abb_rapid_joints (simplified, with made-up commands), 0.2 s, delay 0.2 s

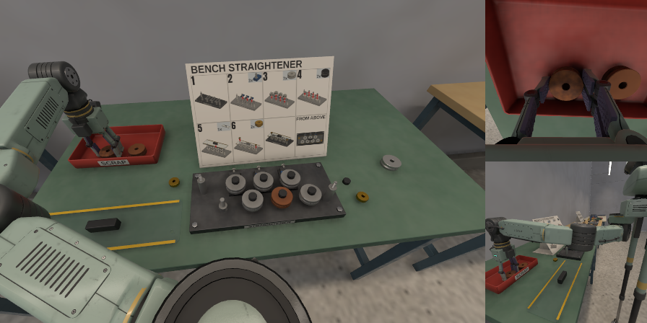R joints -69 97 87 65 85 96 3, 746 374 26, 0 0 -100, 0 -100 0, 53. Torso joints 619. Base. Head -7 49. Camera 234 -9 496, 66 -8 -75, -12 -99 0
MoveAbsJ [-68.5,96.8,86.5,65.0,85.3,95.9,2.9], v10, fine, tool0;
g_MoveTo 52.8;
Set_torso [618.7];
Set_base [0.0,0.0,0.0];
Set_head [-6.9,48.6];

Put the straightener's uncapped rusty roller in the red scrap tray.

MoveAbsJ [-68.5,96.5,86.8,65.1,85.5,95.6,2.9], v10, fine, tool0;
g_MoveTo 64.0;
Set_base [0.2,0.1,0.0];
